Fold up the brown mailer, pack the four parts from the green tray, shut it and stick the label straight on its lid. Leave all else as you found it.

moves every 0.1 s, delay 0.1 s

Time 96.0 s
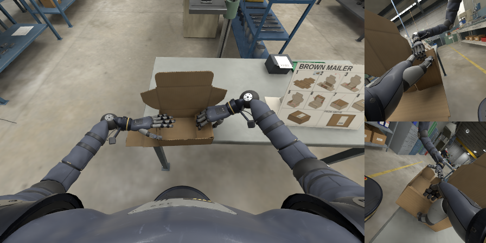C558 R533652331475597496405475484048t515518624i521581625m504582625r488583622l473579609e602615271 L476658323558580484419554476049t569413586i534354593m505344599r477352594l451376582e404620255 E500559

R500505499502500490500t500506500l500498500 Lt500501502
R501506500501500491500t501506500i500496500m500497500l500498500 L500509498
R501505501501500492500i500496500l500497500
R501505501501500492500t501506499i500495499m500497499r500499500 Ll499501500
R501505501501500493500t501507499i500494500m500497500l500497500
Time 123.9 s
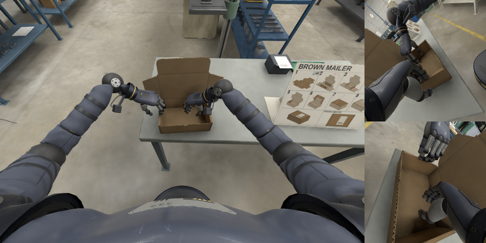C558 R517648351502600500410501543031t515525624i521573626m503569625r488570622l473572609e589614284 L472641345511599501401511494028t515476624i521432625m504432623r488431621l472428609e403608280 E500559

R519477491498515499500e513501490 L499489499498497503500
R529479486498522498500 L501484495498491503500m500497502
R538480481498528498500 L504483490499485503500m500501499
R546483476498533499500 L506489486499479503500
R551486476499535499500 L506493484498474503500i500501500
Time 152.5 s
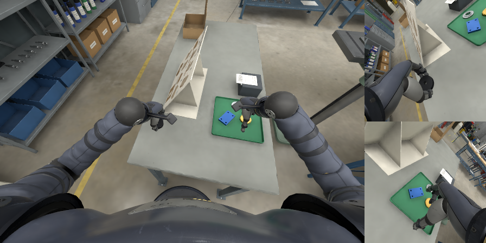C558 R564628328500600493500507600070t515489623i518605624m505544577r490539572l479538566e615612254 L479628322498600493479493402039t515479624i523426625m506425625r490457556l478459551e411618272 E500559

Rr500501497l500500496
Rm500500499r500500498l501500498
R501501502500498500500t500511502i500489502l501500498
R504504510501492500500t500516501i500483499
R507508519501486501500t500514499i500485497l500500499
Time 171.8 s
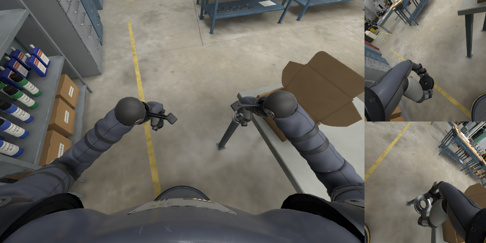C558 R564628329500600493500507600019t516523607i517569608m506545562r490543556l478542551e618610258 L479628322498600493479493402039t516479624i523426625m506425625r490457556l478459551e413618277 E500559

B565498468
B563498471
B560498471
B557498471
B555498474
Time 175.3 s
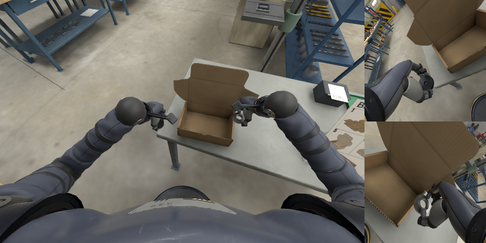C558 R564628329500600493500507600019t517523607i517569609m506545562r490543556l478542551e618609253 L480628322498600493479493402039t515479624i523426626m506425625r490457556l478459551e413618274 E500559

B499499447
B499499455
R498499499 L499499499 B499499464
B500499474
B500499485
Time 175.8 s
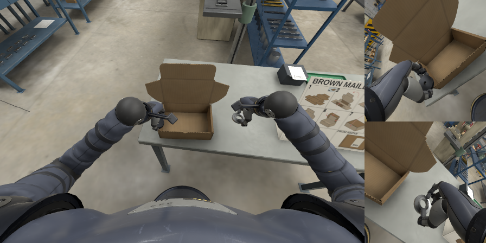C558 R564628329500600493500507600019t517523607i517569609m506545562r490543556l478542551e617610255 L479628322498600493479493402039t515479624i523426626m506425625r490457556l478459551e412618273 E500559

R499500501 L498500500
hold
hold
hold
R500499500
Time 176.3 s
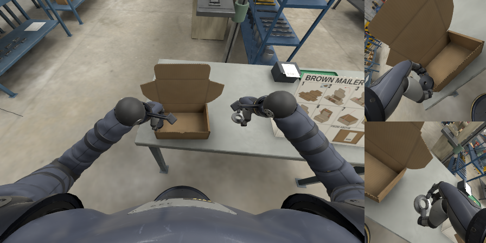C558 R564628329500600493500507600019t517523607i517569609m506545562r490543556l478542551e617610256 L479628322498600493479493402039t515479624i523426626m506425625r490457556l478459551e412618272 E500559

hold
hold
L503503509501507499500 B500500500
L507507519502515499500
L509510528502521499500
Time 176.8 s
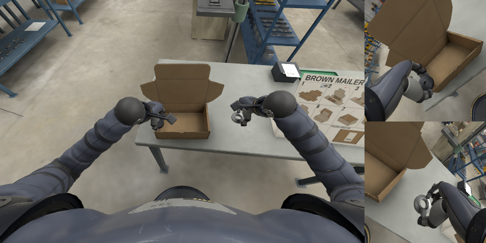C558 R563628329500600493500507600019t517523607i517569609m506545562r490543556l478542551e617610256 L480629325498600494472494404039t515479624i523426626m506425625r490457556l478459551e410617273 E500559

L510512533503525498500
L510513534503525498500
L509513531503523498500
L507517523502517498500
L504524514502511499500
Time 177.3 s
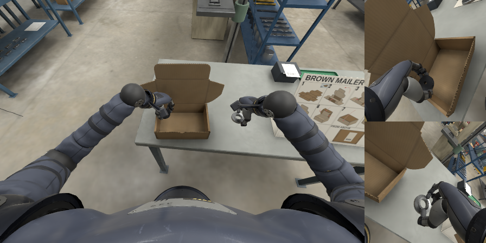C558 R563628329500600493500507600019t517523607i517569609m506545562r490543556l478542551e617610256 L485636342499600499435498424039t515479624i523426626m506425625r490457556l478459551e409613279 E500559

L502529506501506499500
L500532501
L500532500t501485497i500504499
L500531500
L500524500
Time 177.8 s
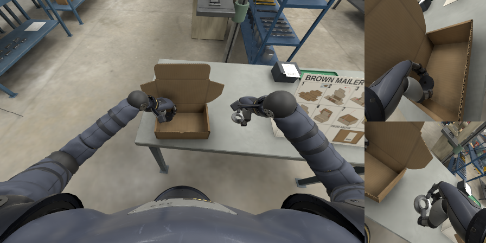C558 R564628329500600493500507600019t517523607i517569609m506545562r490543556l478542551e617610256 L486653344500600499429499430038t515479624i524426625m506425625r490457556l478459551e411616275 E500559

L500516499
L500507499501500500500
hold
L500500500
hold
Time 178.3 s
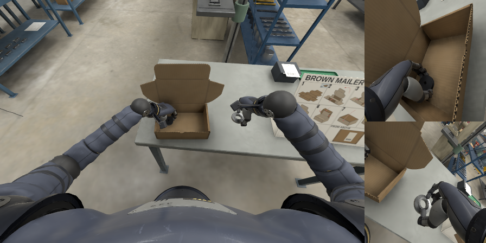C558 R563628329500600493500507600019t517523607i517569609m506545562r490543556l478542551e617610256 L486659344500600500429500430038t516479624i524426625m506425624r490457556l478459551e411617273 E500559

Lt500489498i499503500m500509497
Lt500496499i500501500m500503499
Lt500501500i500499500m500499500
Lt500502500i500497500m500498500
Lt500502500i500496500m500497500
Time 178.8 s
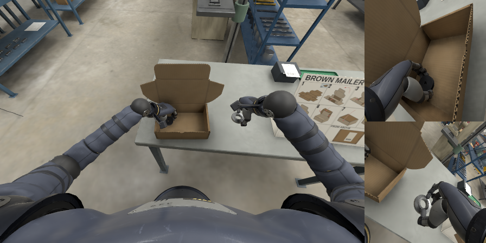C558 R563628329500600493500507600019t517523607i517569609m506545562r490543556l478542551e617610256 L486659344500600500429500430042t515482624i524425625m506424625r490457556l478459551e411617273 E500559

Lt500503500i500495500m500496500
Lt500507500i500493500m500493500r500502504l500500503
Lt500506500i500493500r500501503l500501503
Li500494500m500498500r500502507l501502506
Li500499500r500501504
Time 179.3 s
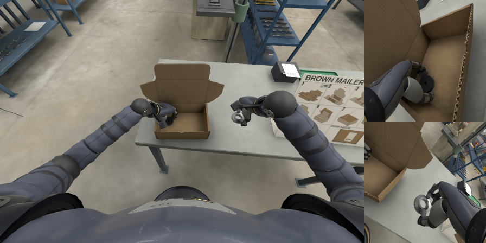C558 R563628329500600493500507600019t517523607i517569609m506545562r490543556l478542551e617610256 L486659344500600500429500430057t515488624i524416625m506416625r490459560l478460555e411617273 E500559

Li500501500l500500503
Li500502500r500500502l500500502
L500499500l500500502
L500491500r500500502
L500482500r500500502
L500473500
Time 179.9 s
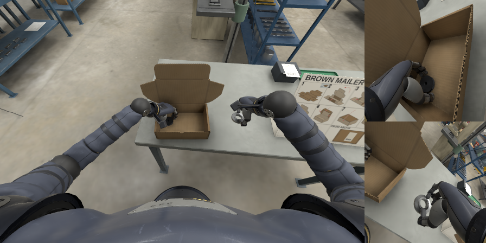C558 R563628329500600493500507600019t517523607i517569609m506545562r490543556l478542551e617610256 L486657345500600500429500429057t515489624i524418625m506417625r490460564l478461559e411616274 E500559

L500466499
Rt500510496i502489494 L498463498500498500500
L496465497499496500500
L488472492499490501500
L479480488498484502500
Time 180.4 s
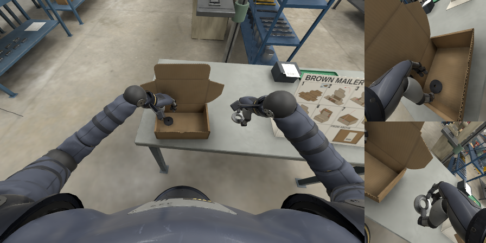C558 R563628329500600493500507600019t516523607i517569609m506545562r490543556l478542551e617610256 L485639343500600500433500426057t515489624i524418625m506417625r490460566l479461559e408613277 E500559

L466487485498479501500
L455490484498476501500
L448490484498474501500
L446490486498474501500
L452491487498476501500
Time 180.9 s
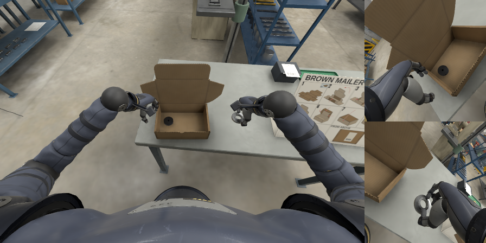C558 R564628329500600493500507600019t516523607i517569608m506545562r490543556l478542551e617610256 L463632335499600496470496405057t515489624i524418625m506417625r490460566l479461559e395610265 E500559

L460492489498480501500
L469493492498485501500
L478495495498489501500
L488498497
hold
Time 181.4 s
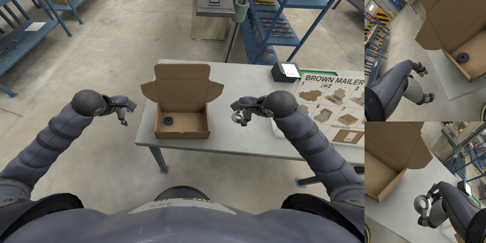C558 R564628329500600493500507600019t516523607i517569608m506545562r490543556l478542551e617610256 L445628330500600493500493400057t515489624i524418625m506417625r490460566l479461559e389606258 E500559

L500500500500500500500
hold
R498500500500499500500
R486502501501493500500
R473505502501486500500
R461507504502480500500
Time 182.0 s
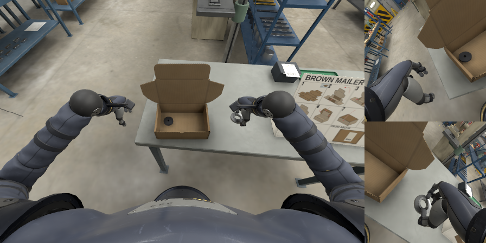C558 R559629329501600494493506600019t516523607i517569608m506545562r490543556l478542551e615611258 L445628330500600493500493400057t515489624i524418625m506417625r490460566l479461559e388606258 E500559

R453509505502475501500
R449510505502473501500
R448511504502473501500
R451512504502474501500
R457514504502476502500
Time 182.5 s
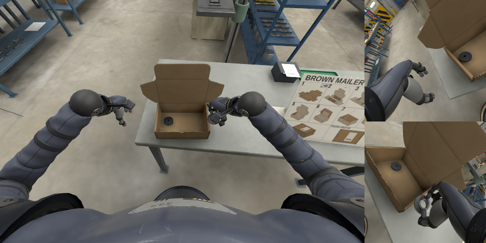C558 R533634332502600498448503585019t516523607i517569608m506545562r490543556l478542551e604615269 L445628330500600493500493400057t515489624i524418625m506417625r490460566l479461559e389606258 E500559

R469519502502483502500t502509497
R482525501501490502500
R492530500500495502500
R498533500
R500534500
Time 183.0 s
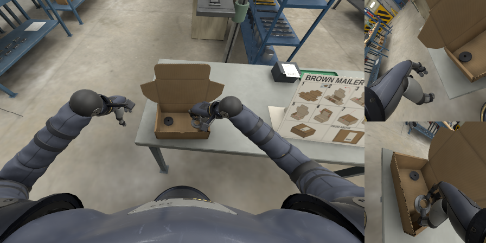C558 R521648333500600500429500571019t517522607i517569608m506545562r490543556l478542551e599618268 L445628330500600493500493400057t515489624i524418625m506417625r490460566l479461559e389606258 E500559

R500532500
R500525500
R500517499
R501508499
hold
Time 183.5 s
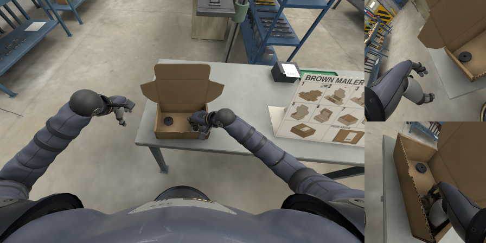C558 R521661333500600500430500571019t517522608i517569608m506545562r490543556l478542551e599621264 L445628330500600493500493400057t515489624i524418625m506417625r490460566l479461559e389606258 E500559

R500500500
hold
R500500500t500508497i501492497
Rt500503499i500497499
Rt500499500i500501500
Rt500497500i500502500
Rt500496500i500504500
Ri499506500m500499503r500499502l500499502
Rt499498499m500499506r500499504
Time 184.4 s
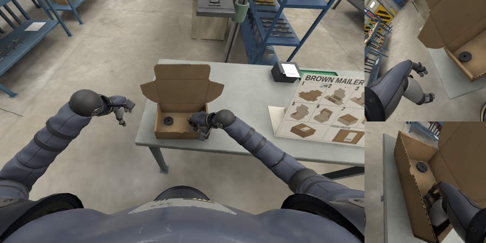C558 R521662333500600500430500571024t517519608i517572608m506545562r490543556l478542551e599621264 L445628330500600493500493400057t515489624i524418625m506417625r490460566l479461559e389606258 E500559

Rt499500499m500500507r500497505l501498505
Rm500500506r500499506l501499503
Rm500500505
R500498500r500500503l500500502
R500491500
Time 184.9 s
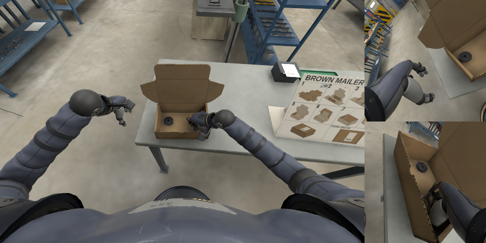C558 R521662333500600500430500571026t516519607i516575608m506544572r490541563l479540556e599621264 L445628330500600493500493400057t515489624i524418625m506417625r490460566l479461559e389606258 E500559

R500482500
R500472500m500500501r500500501l500500501
R500465500l500500501
R501462500500502499500r500500501l500500501
R504463499499505499500
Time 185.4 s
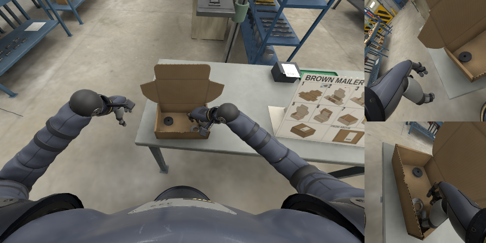C558 R521648333500600500430500571026t516519607i516575608m506544574r490540565l478540558e600618269 L445628330500600493500493400057t515489624i524418625m506417625r490460566l479461559e389606258 E500559

R511469498498511499500r500500501l501499501
R521477497498517499500m500500501l501499501
R534483495498521499500
R546486495498523499500
R554488494498524499500
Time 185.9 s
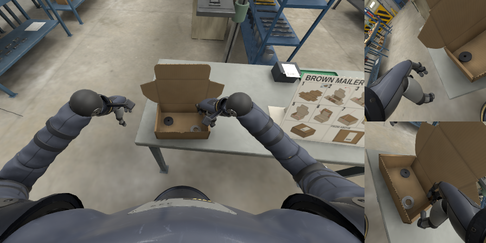C558 R533634331501600497453503588026t516519607i516575608m506544574r490540566l479539559e606615266 L445628330500600493500493400057t515489624i524418625m506417625r490460566l479461559e389606258 E500559

R557489494498525499500
R552491495498523499500
R543492496498519499500
R532494497498514499500
R523496498499510499500
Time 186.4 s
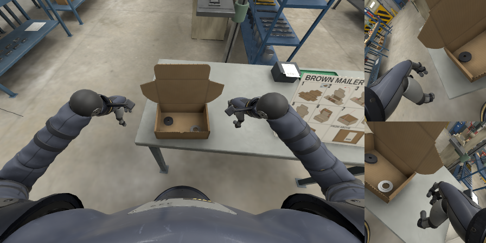C558 R560629329500600494493506600026t516519607i516575608m506544575r490540566l479539559e617610256 L445628330500600493500493400057t515489624i524418625m506417625r490460566l479461559e389606258 E500559

R513498499500506499500
hold
hold
hold
L516500496500503500500
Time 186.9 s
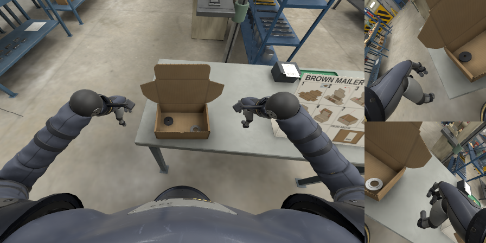C558 R565628328500600493500507600026t516519607i516575608m506544575r490540566l479539559e618609254 L445628330500600493500493400057t515489624i524418625m506417625r490460566l479461559e389606258 E500559

L533500492500505500500
L544499490500507500500
L549499489500508500500
L548500488499509500500
L544500489499508500500
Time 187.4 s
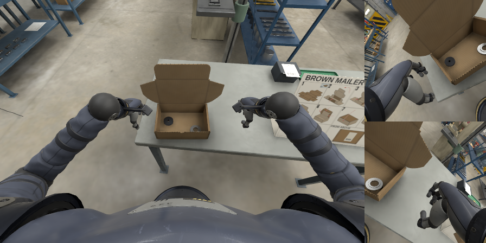C558 R565628328500600493500507600026t516519607i516575608m506544575r490540566l479539559e618609254 L465628325499600493489493401057t515489624i524418625m506417625r490460566l479461559e402614268 E500559

L536500491500506500500
L528500492501505500500
L516500495
hold
hold
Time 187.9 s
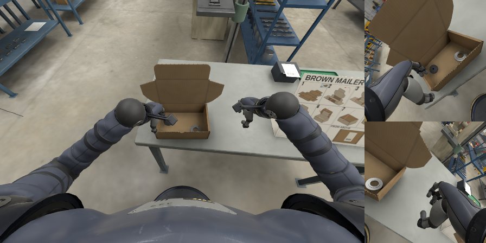C558 R565628328500600493500507600026t516519607i516575608m506544575r490540566l479539559e618609255 L480628322498600494480493402057t515489624i524418625m506417625r490460566l479461559e411618273 E500559

hold
hold
hold
B497500495
B493500485
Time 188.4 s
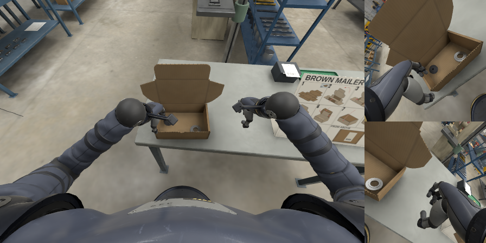C558 R565628328500600493500507600026t516519607i516575608m506544575r490540566l479539559e618609254 L480628321498600493480493402057t515489624i524418625m506417625r490460566l479461559e411618272 E500559

B488500473
R501499497 B483501463
L502499498500501500500 B478501453
B474501446
R501499499 B471502439
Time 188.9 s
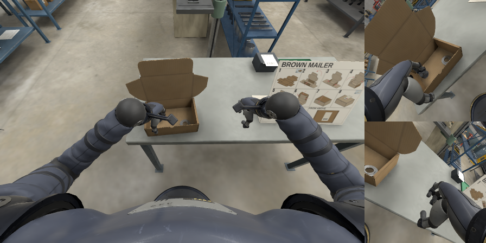C558 R565628328500600493500507600026t516519607i516575608m506544575r490540566l479539559e618609254 L480628321498600493479493402057t515489624i524418625m506417625r490460566l479461559e411618272 E500559

B468502431
B465502427
R500500499 B463503424
L500499499 B463503421
B463503422
